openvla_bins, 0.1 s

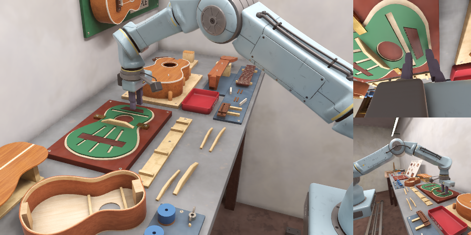R -127 -39 971, -2 87 49, 44 -43 79, 26. Base. Camera 488, 2 -87 -49

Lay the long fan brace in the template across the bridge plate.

144 131 122 128 150 140 92 128 128 128
